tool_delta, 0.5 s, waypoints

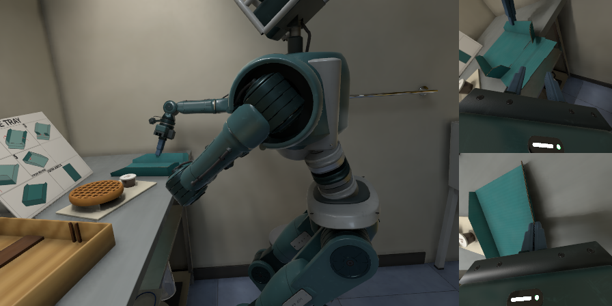R -336 305 1192, -33 90 -27, 14 33 93, 1. L -120 321 1035, -68 45 58, 70 62 35, 40. Base. Camera 1147, -2 26 96, 100 6 0

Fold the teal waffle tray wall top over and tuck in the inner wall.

R501501501500500500499 L471548526493526552500 B500500500
